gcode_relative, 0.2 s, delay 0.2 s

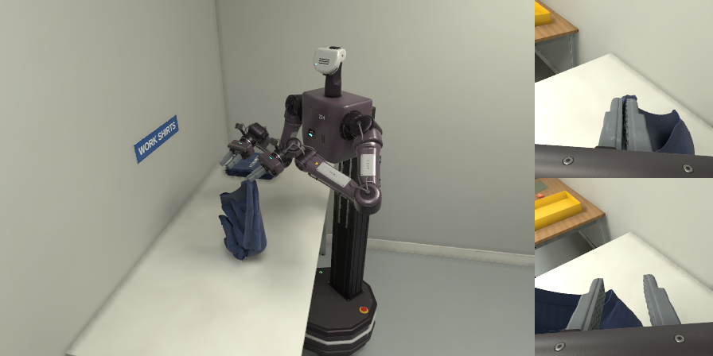R 539 -96 1241, 88 23 -40, 23 -97 -5, 39. L 519 70 1239, 91 -8 -40, -5 -100 8, 3. Base. Camera 1125 1192 1909, -46 -76 -47, -84 54 -4

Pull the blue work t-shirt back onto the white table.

T1 G91 G1 X0.0 Y0.0 Z0.0 A0.0 B0.0 C0.0 S59.6
T2 G91 G1 X0.0 Y0.0 Z0.0 A0.0 B0.0 C0.0 S0.0
